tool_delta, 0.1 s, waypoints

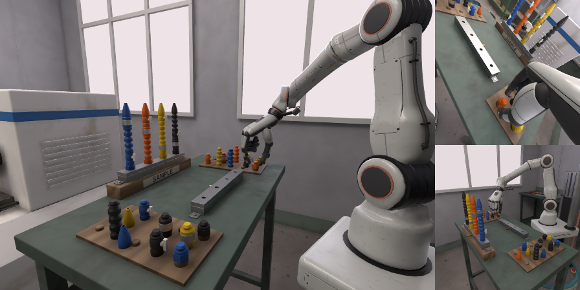R 161 235 854, 0 100 -1, -100 0 -8, 22, tips 21 36 176, 22 96 178, 9 62 106, -14 57 94, -30 56 85. Base. Camera 1108, 0 20 98, 100 -1 0

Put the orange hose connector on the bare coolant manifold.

R501500515500499501492t500507500i500495500m500500500r500500500l500500500
